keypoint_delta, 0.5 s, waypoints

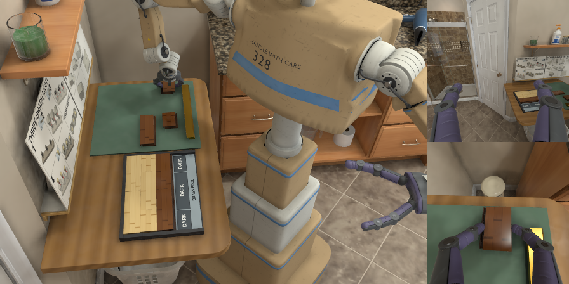R -172 1094 1433, -10 85 52, 99 4 11, 48, tips 0 -33 146, 0 32 147. L 294 652 516, -100 7 2, 2 -2 100, 126, tips 0 75 146, 0 -74 147. Base. Camera 1119, 1 71 71, 100 -1 0

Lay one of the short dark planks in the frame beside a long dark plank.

R500497500519500502479498498t500527491i500462486 L500500500500500500500500500
